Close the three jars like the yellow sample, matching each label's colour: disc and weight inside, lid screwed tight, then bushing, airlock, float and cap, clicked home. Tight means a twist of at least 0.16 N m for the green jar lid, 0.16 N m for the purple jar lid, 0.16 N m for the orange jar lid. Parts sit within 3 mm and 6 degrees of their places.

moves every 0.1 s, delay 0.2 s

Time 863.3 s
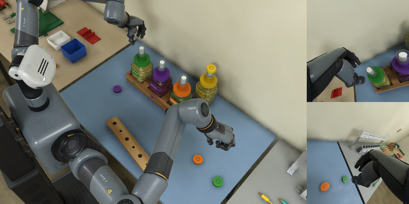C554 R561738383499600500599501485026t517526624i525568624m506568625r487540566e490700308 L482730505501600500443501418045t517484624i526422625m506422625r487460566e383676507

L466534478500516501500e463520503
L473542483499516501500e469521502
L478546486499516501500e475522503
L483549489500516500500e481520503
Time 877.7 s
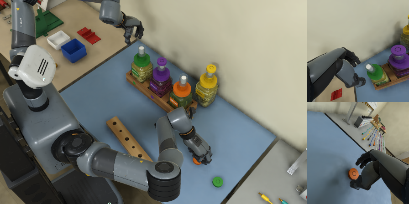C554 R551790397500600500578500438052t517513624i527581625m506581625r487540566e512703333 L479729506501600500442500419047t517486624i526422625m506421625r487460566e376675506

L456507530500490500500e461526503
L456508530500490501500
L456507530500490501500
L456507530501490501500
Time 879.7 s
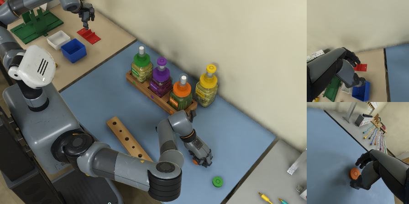C554 R552795396499600500578500438047t517516623i527579625m506580625r487540566e513706334 L426738542500600500485500401047t517486624i526422625m506421625r487460566e336711502

Ri500495500m500495500
Rt501504500i500495500m500495500
Ri500495500m500495500
Rt501500500i500495500m500499500
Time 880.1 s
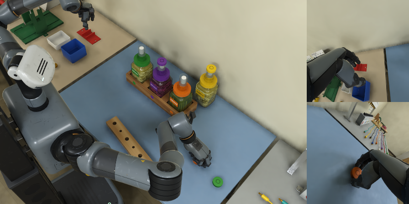C554 R552797396500600500578500438040t516518624i526575625m506575625r487540566e513706334 L426738542500600500485500401047t517486624i526422625m506421625r487460566e336711502

Ri500495500
Rt501502500i500499500m500498500
R500503500500499500500t501507499i500499499m500496499
R499502500t501512498i500497499m500495498r500500497
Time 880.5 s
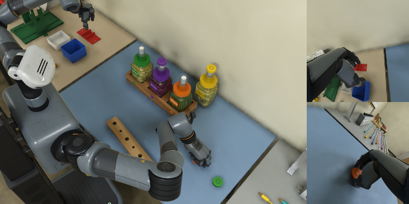C554 R553796396500600500578500438038t516517624i526571625m506573625r487540566e513706334 L426738542500600500485500401047t517486624i526422625m506421625r487460566e336711502

Rt501513498i500496499m500495498
R500500499499501500500r500500497
R501497499r500500497
R500491500500498500500i500495499r500500497
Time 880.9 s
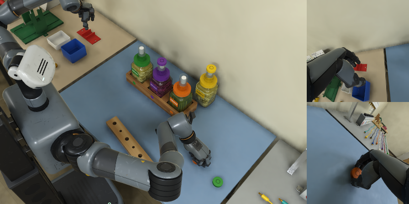C554 R552797396500600500579500439036t516519623i526570624m506572624r487540564e513706334 L426738542500600500485500401047t517486624i526422625m506421625r487460566e336711502

R499485502500495500500t501509499i500496500r500500497
R498477507500491500500t501507499i500497500r500500497
R497474510500489500500m500496499r500501498e493488493
R498482507500493500500r500501498e496492498
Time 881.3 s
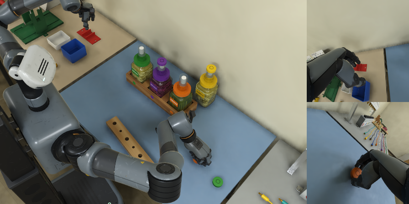C554 R552793397500600500581500441035t516519623i526570624m506572624r487540560e512705332 L426738542500600500485500401047t517486624i526422625m506421625r487460566e336711503

Rr500501499
R500500500
Rr500502499
R499499502500498500500
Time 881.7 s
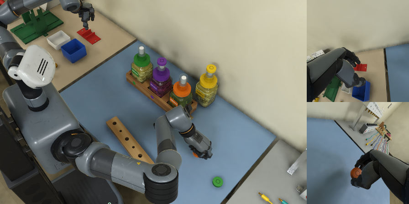C554 R551786399500600500586500449036t517519623i526571625m506572624r487541558e510702330 L426738542500600500485500401047t517486624i526422625m506421625r487460566e336711502

R498495508500492500500
R496489515500486500500
R494479524500484500500
R492470531500483500500
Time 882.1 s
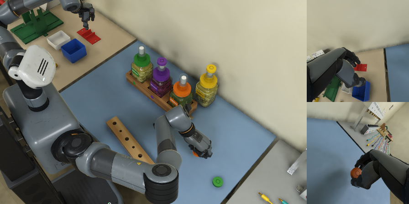C554 R551785401500600500589500454036t517519623i526571625m506572624r486543557e510702330 L426738542500600500485500401047t517486624i526422625m506421625r487460566e336711502

R491465534500483500500
R491461534501483501500
R491459532501483501500e497484508
R491459532500483500500e498484510
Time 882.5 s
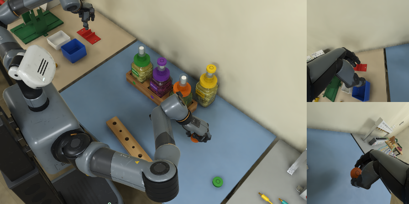C554 R548773413500600499597500478036t517519623i526571625m506572624r486543557e510699332 L426738542500600500485500401047t517486624i526422625m506421625r487460566e336711502

R491459532500483500500
R492459532500483500500
R492460533501483500500
R491462535501484500500
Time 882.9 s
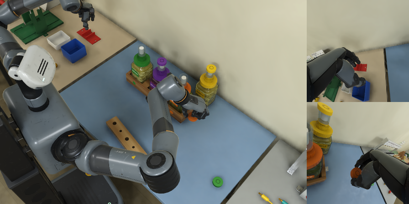C554 R544755427500600499600500504036t517519623i526571625m506572624r486543557e509693336 L426738542500600500485500401047t517486624i526422625m506421625r487460566e336711502

R490465538500483500500t499507499
R489469540500483500500e501487525
R489478542501483500500e501489527
R489489542500483500500e503494528
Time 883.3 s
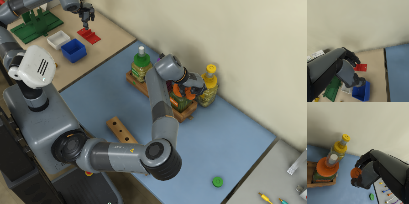C554 R540739443500600499596500529036t516519623i526571625m506572624r486543557e510688344 L426738542500600500485500401047t517486624i526422625m506421625r487460566e336711503

R491499533500483500500t501508499e504500521
R495505522501485500500t501509499i500496499m500495499e503503510
R498505510501491500500t501510499m500494499
Rt501509499m500495499
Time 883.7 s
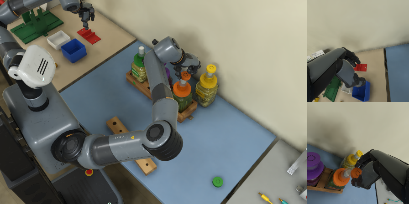C554 R535733460500600499585500553036t515519623i526570625m506572625r486543557e511685355 L426738542500600500485500401047t517486624i526422625m506421625r487460566e335711502

Rt501507499i500497499m500496499
hold
hold
R498503500t501508499
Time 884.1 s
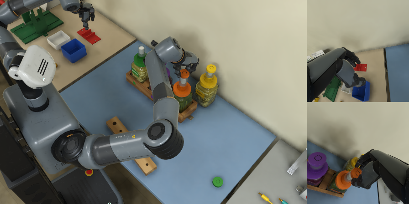C554 R535734463500600500580500560035t516519624i526570624m506572625r486543557e511686356 L426738542500600500485500401047t517486624i526422625m506421625r487460566e336711502

R496506500
R497506500
R500505500
R502504500
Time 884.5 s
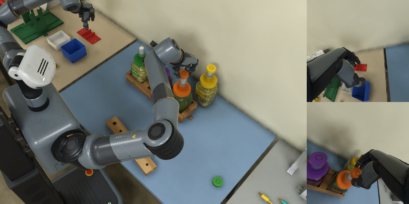C554 R534735463500600500580500559036t516519624i526570624m506572625r486543557e511686356 L426738542500600500485500401047t517486624i526422625m506421625r487460566e336711502

R503503500
R503502500
R502502500
R500503500
